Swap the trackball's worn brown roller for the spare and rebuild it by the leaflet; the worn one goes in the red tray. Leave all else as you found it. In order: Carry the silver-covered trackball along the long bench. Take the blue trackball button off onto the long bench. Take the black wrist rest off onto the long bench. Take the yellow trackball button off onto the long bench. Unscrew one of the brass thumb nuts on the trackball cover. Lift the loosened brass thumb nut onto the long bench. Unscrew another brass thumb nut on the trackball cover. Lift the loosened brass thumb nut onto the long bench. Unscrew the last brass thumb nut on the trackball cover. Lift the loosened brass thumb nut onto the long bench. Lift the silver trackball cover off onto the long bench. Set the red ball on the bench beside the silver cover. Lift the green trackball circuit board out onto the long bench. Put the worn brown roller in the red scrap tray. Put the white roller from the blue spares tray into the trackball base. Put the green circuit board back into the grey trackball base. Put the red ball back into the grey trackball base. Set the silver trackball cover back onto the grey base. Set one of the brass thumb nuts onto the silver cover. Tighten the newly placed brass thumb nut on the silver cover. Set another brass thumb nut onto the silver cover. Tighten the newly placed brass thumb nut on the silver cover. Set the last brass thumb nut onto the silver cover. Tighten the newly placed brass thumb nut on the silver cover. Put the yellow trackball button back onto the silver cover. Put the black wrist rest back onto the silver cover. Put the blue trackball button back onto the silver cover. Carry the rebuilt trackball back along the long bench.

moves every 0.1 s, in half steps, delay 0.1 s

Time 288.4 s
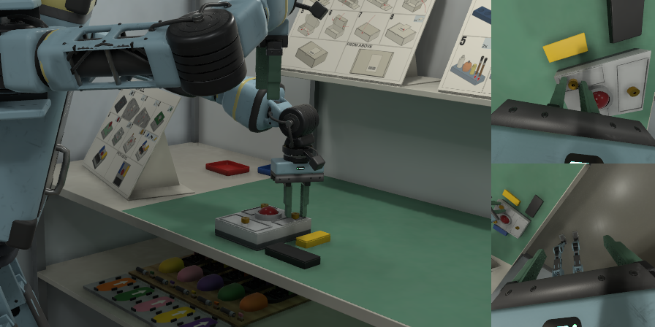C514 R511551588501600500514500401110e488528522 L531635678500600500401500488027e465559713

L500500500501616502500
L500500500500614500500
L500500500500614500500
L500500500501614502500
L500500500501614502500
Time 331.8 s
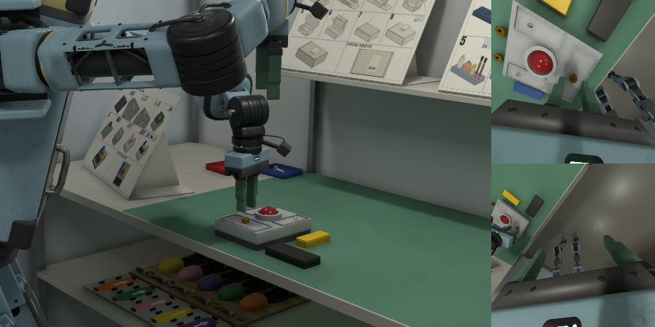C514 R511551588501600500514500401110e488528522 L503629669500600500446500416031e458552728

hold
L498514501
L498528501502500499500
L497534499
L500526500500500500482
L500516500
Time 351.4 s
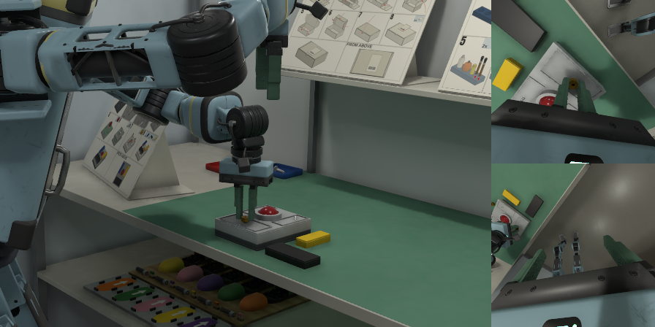C514 R511551588501600500514500401110e488528522 L503634669500600500402500519017e448578724

L500494500
L500488500500496500500
L500482500
L500488500
hold
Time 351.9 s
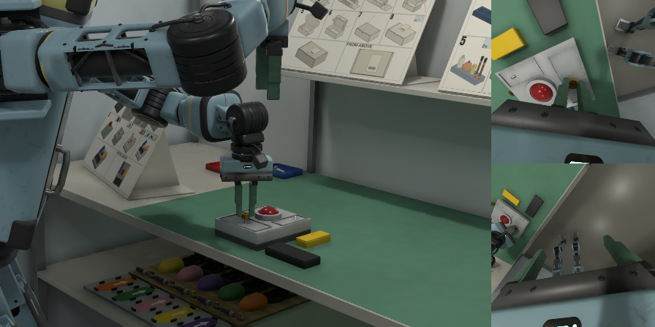C514 R511551588501600500514500401110e488528522 L503632669500600500401500488017e448579724

hold
L500480500
L498460501500504500500
L491456509500520500500
L481464517501540502500
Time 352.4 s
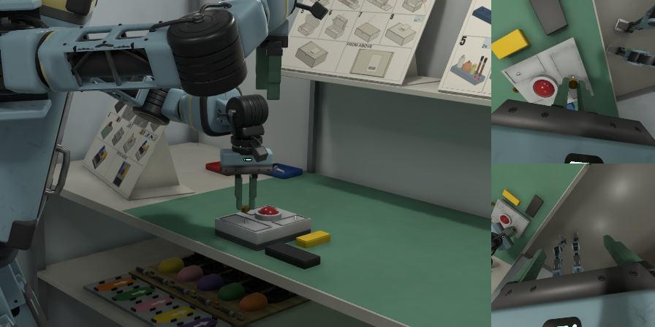C514 R511551588501600500514500401110e488528522 L503627669500600500401500489017e449577725

L468482532501570502500
L458502543501596502500
L453510550501608502500
L452512548501610502500
L452518548501610502500
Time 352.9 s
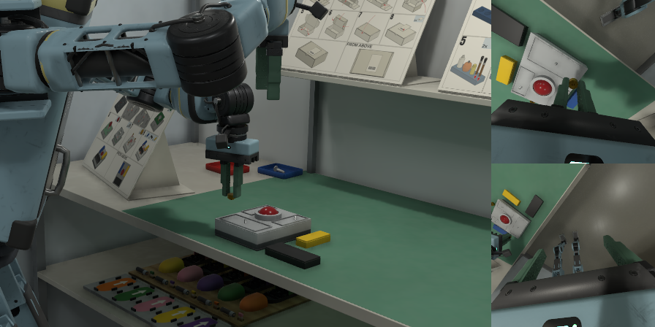C514 R511551588501600500514500401110e488528522 L493624679500600501417500556017e442571736

L455528545501602502500
L467548535499574503500
L482566519498542501500
L493570508500518500500
L499564503
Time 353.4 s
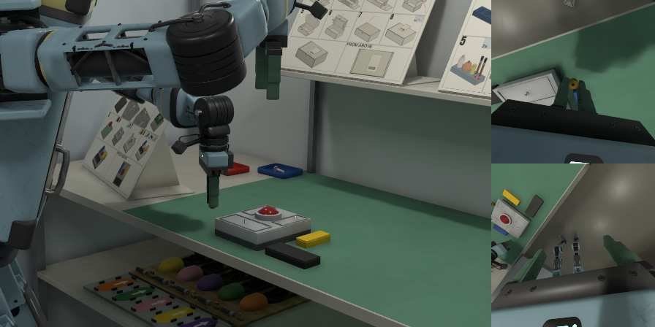C514 R511551588501600500514500401110e488528522 L483636689500600500481500598017e431570744

L500548500
L500530500
L501512502
L500504500
hold
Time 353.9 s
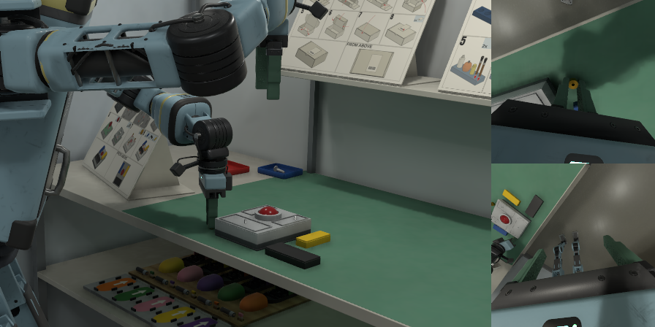C514 R511550588501600500514500401110e488528522 L483645689500600500482500598017e431573743

hold
L500500500
hold
hold
hold
L500500500500500500510
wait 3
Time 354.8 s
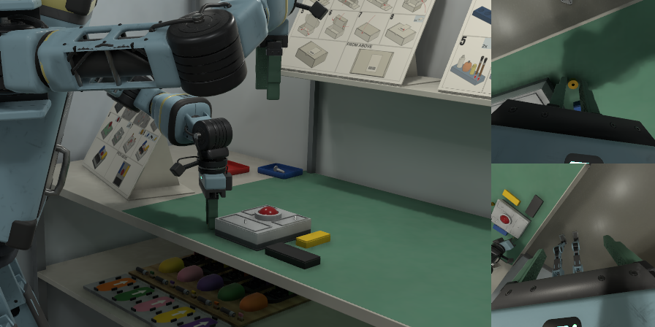C514 R511551588501600500514500401110e488528522 L483645689500600500482500598027e431573742

L500494500
L500476500
L500454500
L500432500
L499422498500502500500
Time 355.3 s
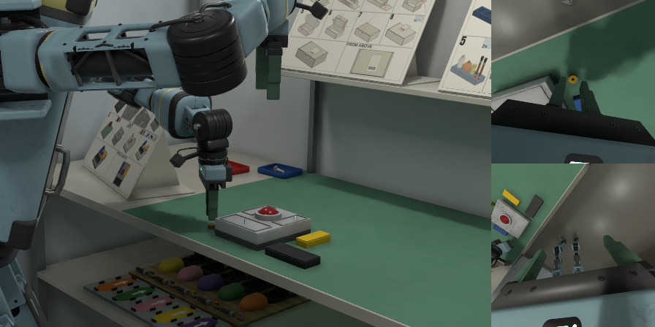C514 R511551588501600500514500401110e488528522 L483636689500600500482500598027e431570744

L502424499500504500500
L505440498501516502540
L520464495501542502540
L532486492501570502540
L540498491501594502531
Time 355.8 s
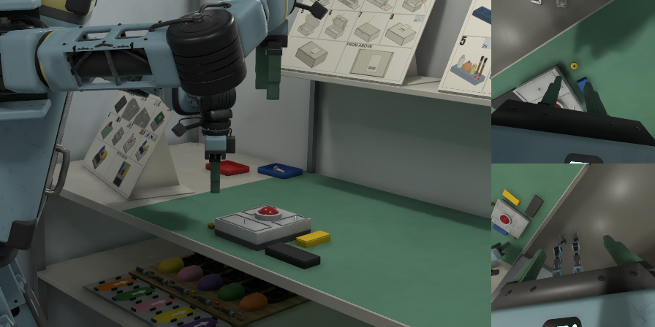C514 R511551588501600500514500401110e488528522 L486623688500600501504499600050e433565745

L547500487501606502500
L550500488501610502500
L548498489498612501500e537482479
L546500490498610501500e535480480
L546500490500606500500
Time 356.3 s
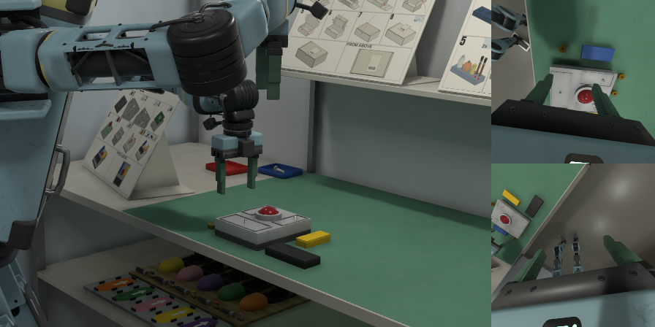C514 R511551588501600500514500401110e488528522 L499623685500600500587500550073e443562740

L545500488501606502500
L547498487500608500500
L546498490500608500500
L544500491500602500500
L536508492500580500500
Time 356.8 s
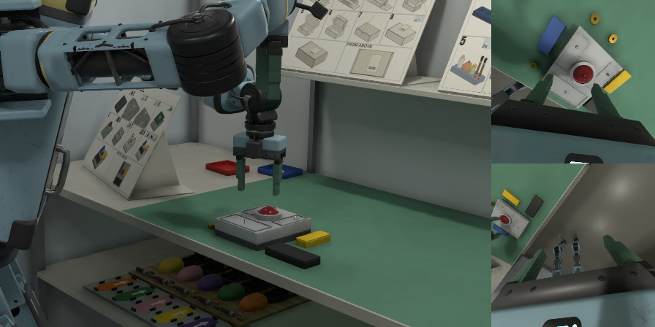C514 R511551588501600500514500401110e488528522 L511623682500600500589500454073e452558733

L522518495500554500500
L510526498502528499500
L502530499
L500520500
L500508500
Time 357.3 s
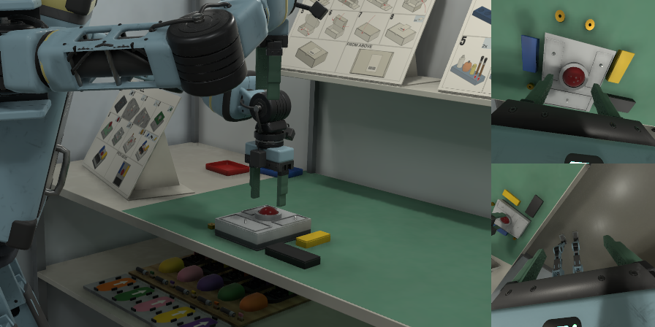C514 R511551588501600500514500401110e488528522 L515628681500600501568501427073e456559728

hold
hold
L500502500
L502514499
L502528499498502501500
L502532499
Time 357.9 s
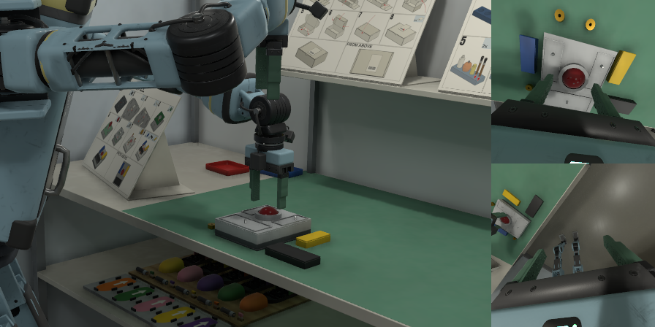C514 R511551588501600500514500401110e488528522 L516631681500600500568500427073e456561727

L503528501500500500479
L500516500
hold
hold
L500498500
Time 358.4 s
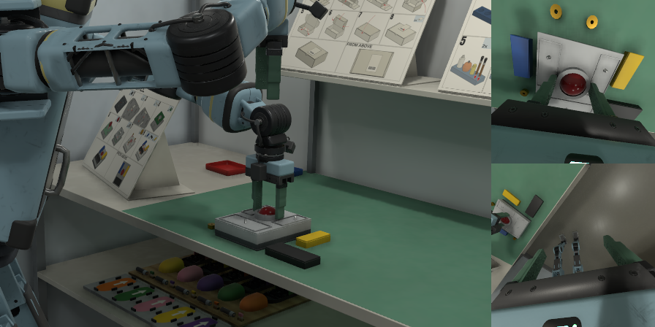C514 R511551588501600500514500401110e488528522 L516635681500600500568500426061e456563726

L500482500
L500458500
L500434500
L498422501
L489430509
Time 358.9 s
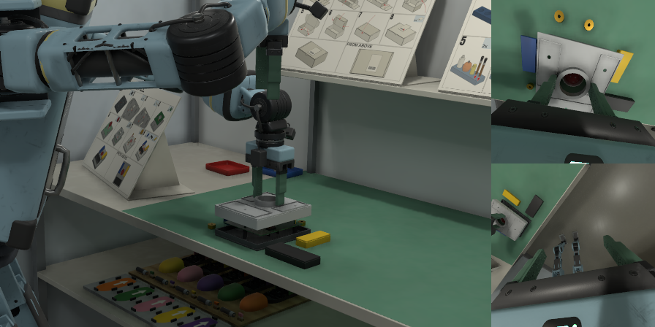C514 R511550588501600500514500401110e488528522 L516623681500600500568500426061e456557729

L475452522
L452480544
L431498565
L418510575
L413510579
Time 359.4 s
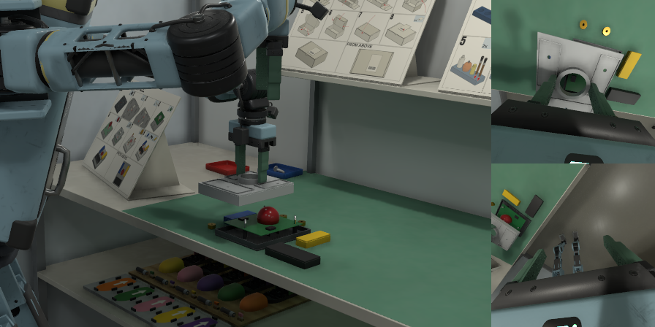C514 R511551588501600500514500401110e488528522 L504617692501600500568500426061e447554740

L411510580
L413510579
L418516575
L425526567
L448546546
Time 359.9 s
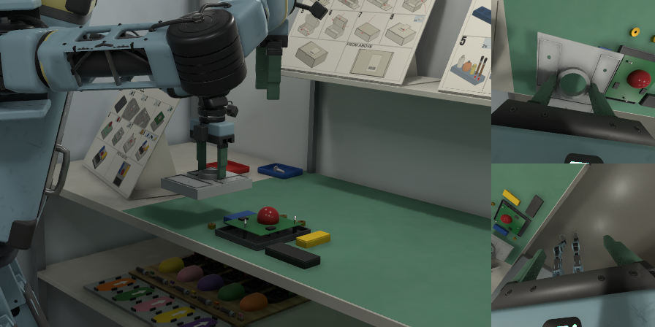C514 R511551588501600500514500401110e488528522 L478622715500600500568500426061e416549757

L474564525
L492570510
L497564503e512516492
L500548500
L500528500
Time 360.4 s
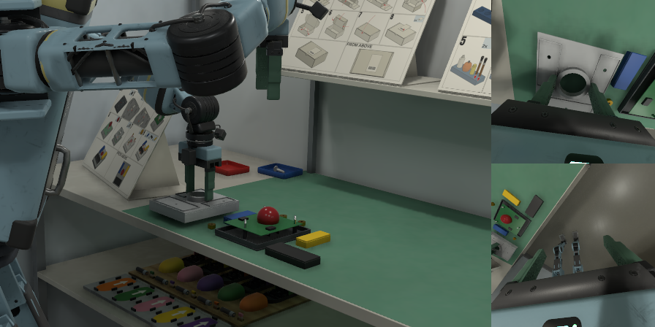C514 R511550588501600500514500401110e488528522 L475637718500600500568500426061e414552757

L499514498
hold
hold
L500500500
hold
hold
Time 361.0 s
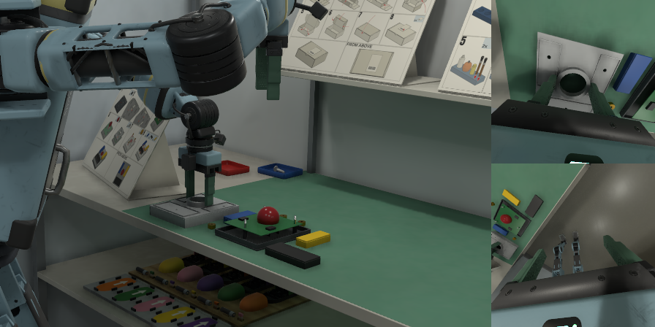C514 R511551588501600500514500401110e488528522 L475639718500600500568500426061e415553757

hold
L500500500500500500510
hold
hold
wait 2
L500488500
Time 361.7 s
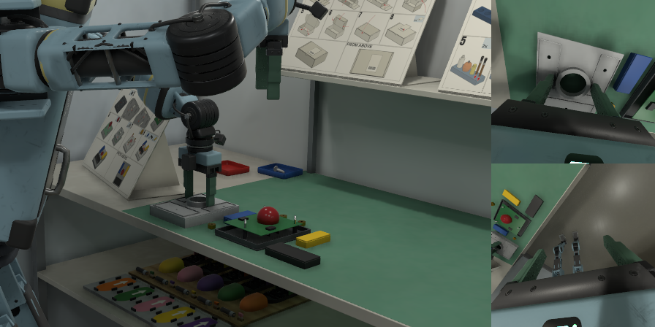C514 R511551588501600500514500401110e488528522 L475639718500600500568500426071e415553757

L502472499
L509458491
L519454483500500500493
L538462463
L560476444
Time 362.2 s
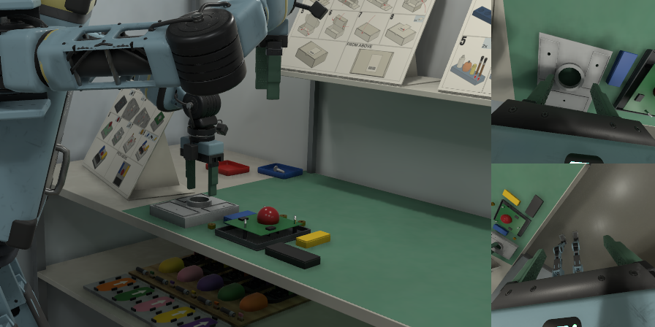C514 R511550588501600500514500401110e488528522 L477631716500600500568500426064e416551757

L575486433
L581486428
L582486425
L581486426
L580486429500498500500e581502437
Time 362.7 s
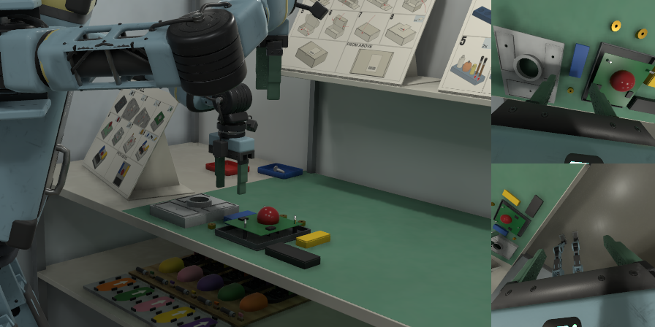C514 R511551588501600500514500401110e488528522 L496626699500600500568500426064e437556746

L578486429
L564496442
L544510458
L525522478
L511526491
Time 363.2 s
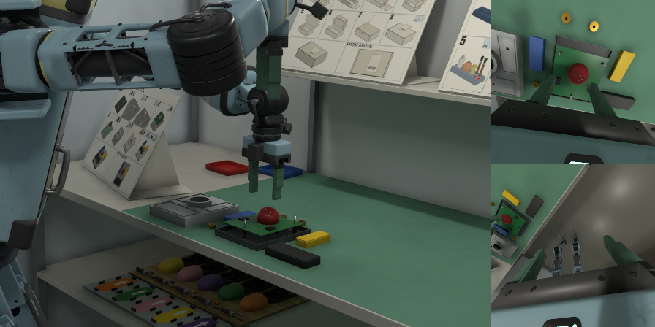C514 R511551588501600500514500401110e488528522 L515625682499600500568501427064e455558730

L502520499
L500510500
hold
hold
L500512500
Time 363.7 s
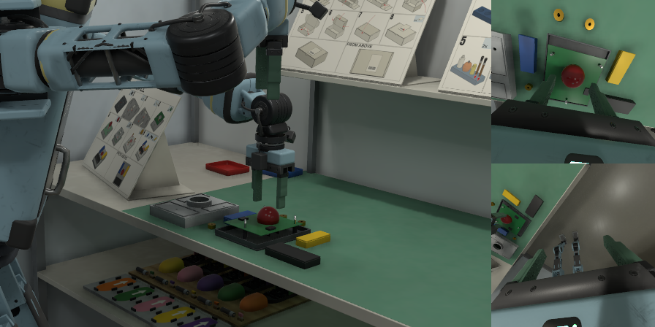C514 R511551588501600500514500401110e488528522 L516629681500600500568500427064e456560727

L500524500
L498532501
L501532502
L500530500
L500524500500502500481
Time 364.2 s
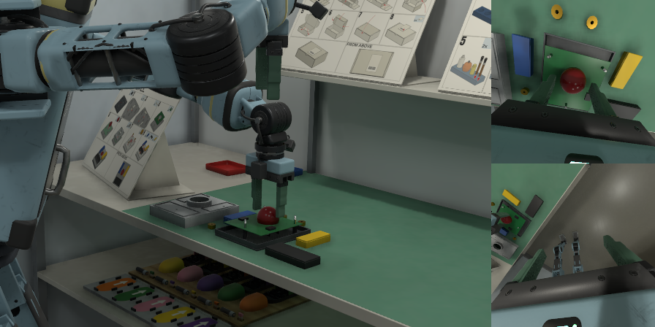C514 R511551588501600500514500401110e488528522 L516636681500600500568500427064e456563726

L500514500
hold
hold
L500498500
L500482500
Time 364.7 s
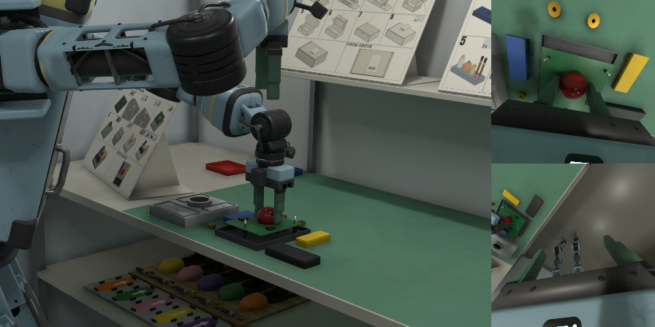C514 R511551588501600500514500401110e488528522 L516638681500600500568500426051e456564725

L500462500
L500438500
L496428502
L489444509
L477468522
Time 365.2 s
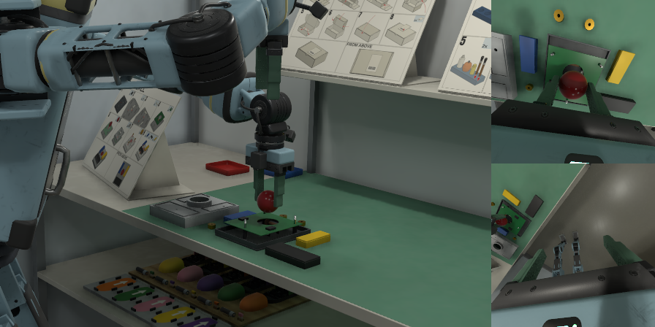C514 R511550588501600500514500401110e488528522 L516627681500600500568500426051e456559728

L454488543
L435498560
L420506571
L416508576
L414506577
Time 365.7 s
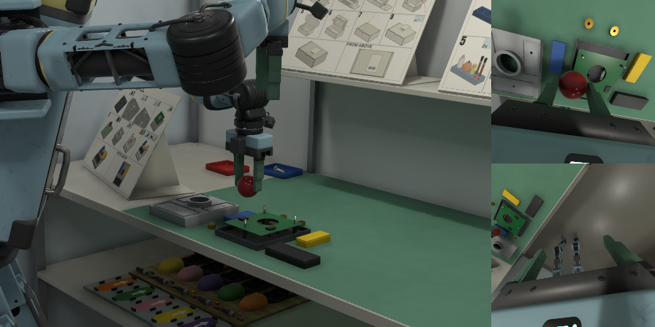C514 R511551588501600500514500401110e488528522 L499623696500600500568500426051e438555746

L416506576
L419506574
L425506567
L444512550
L464524532
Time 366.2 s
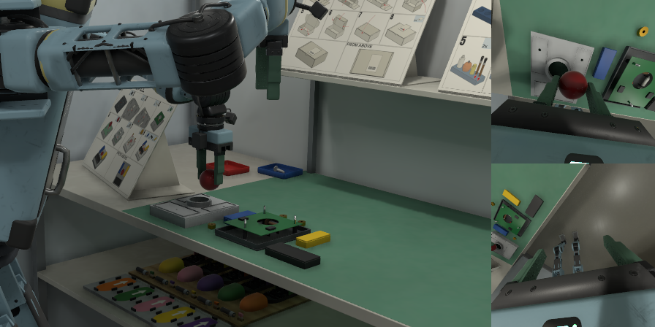C514 R511551588501600500514500401110e488528522 L480625714500600500568500426051e418551756

L485542516
L495552504
L500542500
L500528500
hold
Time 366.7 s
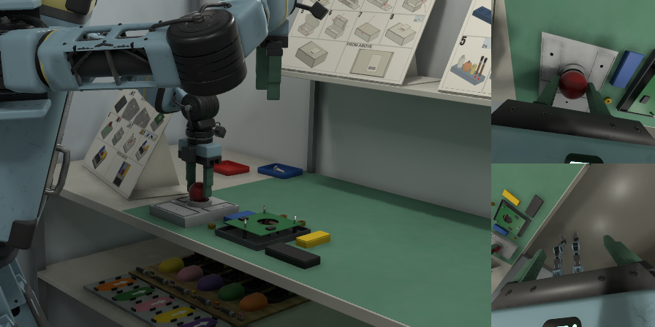C514 R511551588501600500514500401110e488528522 L475636718500600500568500426051e414553757

L500504500
hold
hold
L500500500
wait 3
L500500500500500500510
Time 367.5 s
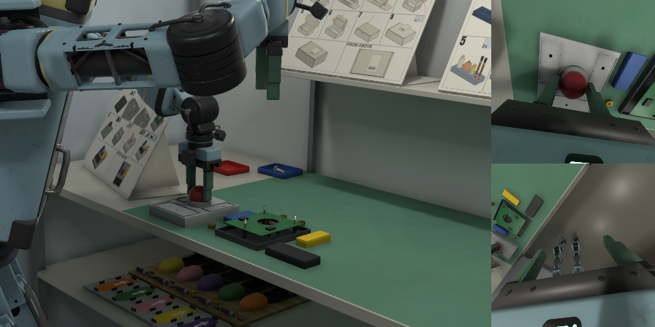C514 R511551588501600500514500401110e488528522 L475637718500600500568500426051e414553757

hold
hold
hold
L500494500
L500476500
L503456497
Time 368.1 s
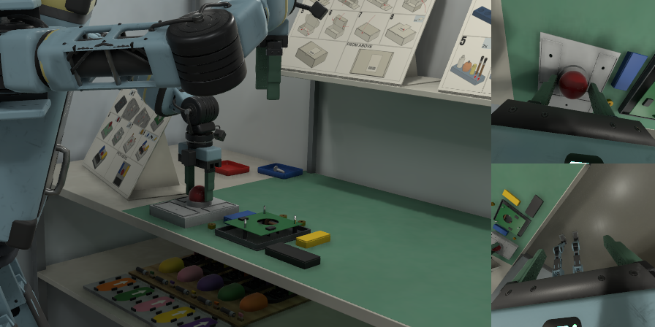C514 R511551588501600500514500401110e488528522 L475636718500600500568500426061e414553757

L510438489
L522434472500500500540
L540452449500500500540
L557478428500500500540
L567500417
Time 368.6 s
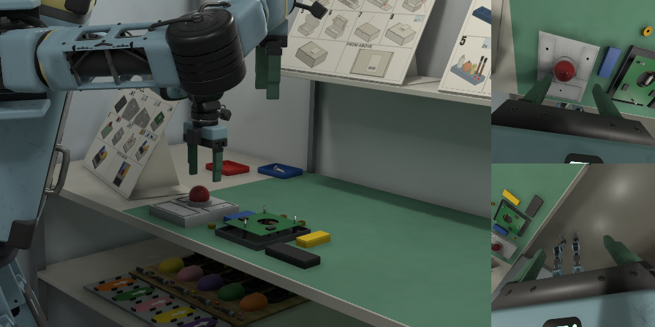C514 R511550588501600500514500401110e488528522 L481622710500600500568500426092e423552754

L572512412
L573516410e594524437
L571516410
L568516414
L560518424499502498500
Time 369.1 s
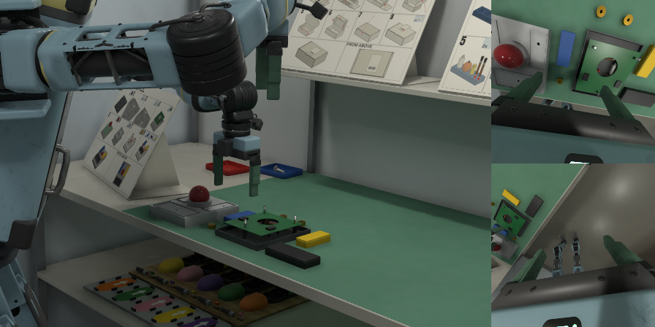C514 R511551588501600500514500401110e488528522 L499625689500600500568500426110e443558741

L545522444
L528528465
L513532485500500500500
L503528497
L500516500
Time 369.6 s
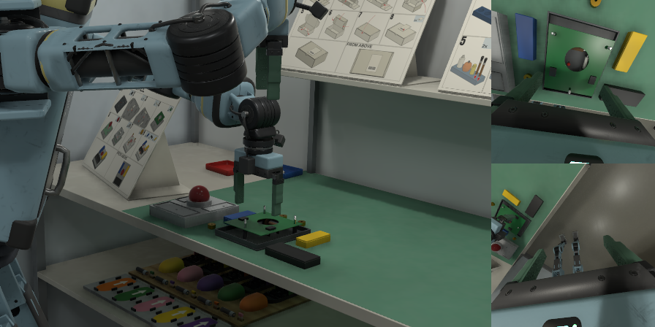C514 R511551588501600500514500401110e488528522 L510631675500600500567500426110e454563728

L500506500
hold
hold
L499514503
L501526502
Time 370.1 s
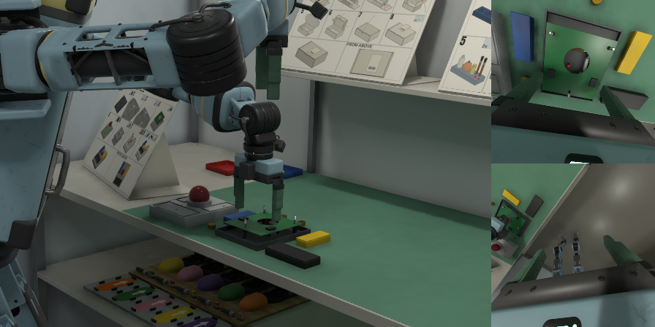C514 R511551588501600500514500401110e488528522 L509634675500600500567500426110e454564727

L500530500
L500524500500500500488
L500516500
hold
hold
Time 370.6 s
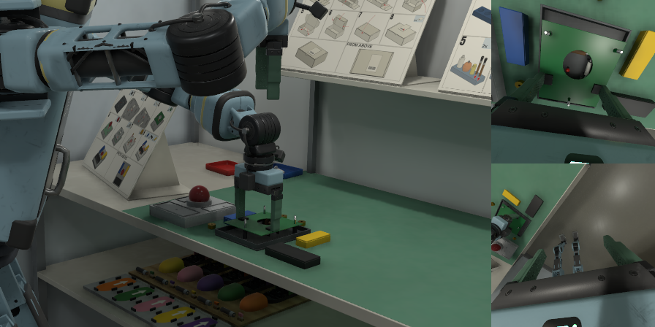C514 R511550588501600500514500401110e488528522 L510639675500600500567500426103e454566726

L500500500
L500482500
L500462500
L501446502
L501446511
L508464536
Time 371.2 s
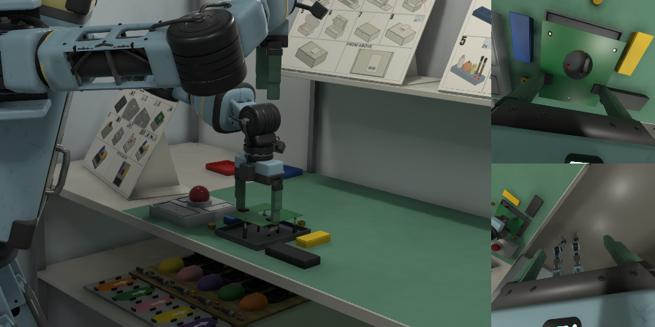C514 R511551588501600500514500401110e488528522 L509633676500600500567500426103e454563728

L513490562
L521504589
L525508607
L526510616500498500500
L526510616
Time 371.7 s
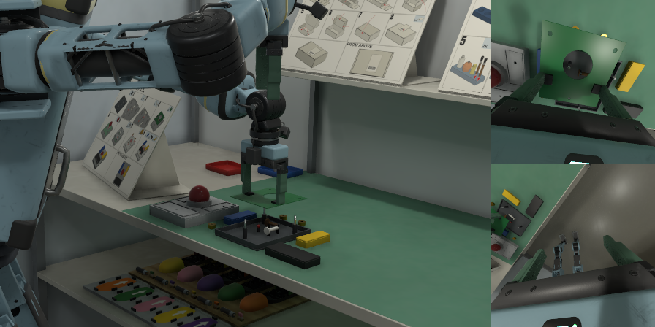C514 R511551588501600500514500401110e488528522 L514629694500600500567500426103e449560735

L525508614
L528508615
L525508614
L525512607
L520526588
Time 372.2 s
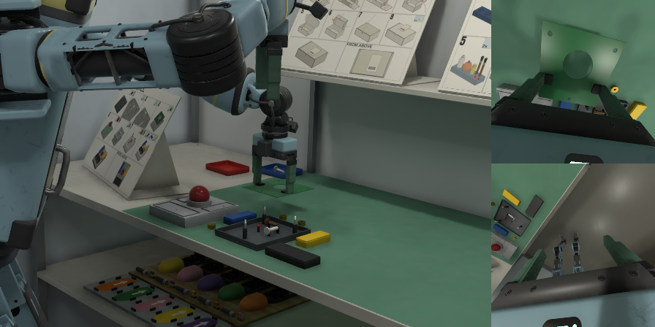C514 R511551588501600500514500401110e488528522 L521632726500600500568500426103e447558738

L515542561
L508556532
L504560509
L499548498
L501530497
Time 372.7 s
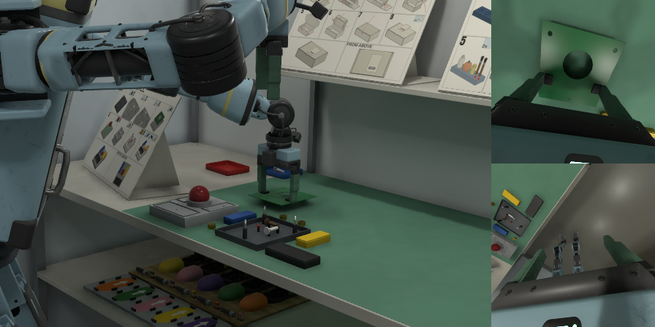C514 R511551588501600500514500401110e488528522 L524645740500600500568500427103e452564730

L500514500
L499506498
hold
hold
L500500500
hold
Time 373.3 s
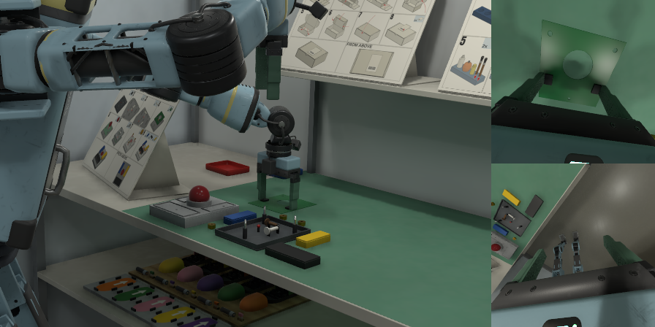C514 R511551588501600500514500401110e488528522 L524647740500600500568500426103e453565729

hold
hold
L500500500500500500510
hold
hold
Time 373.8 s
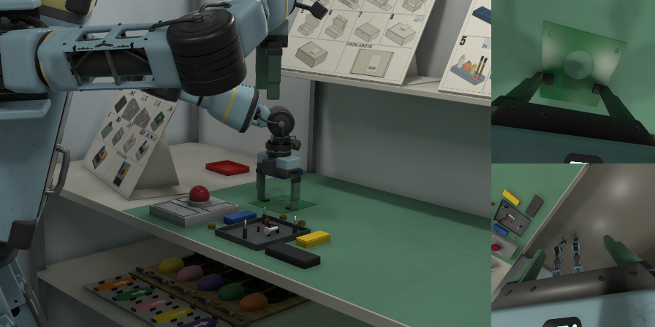C514 R511551588501600500514500401110e488528522 L524647740500600500568500426110e453565729

hold
L500494500
L500480500
L499466494500494500460
L498458477500482500460
L495458456500464500460
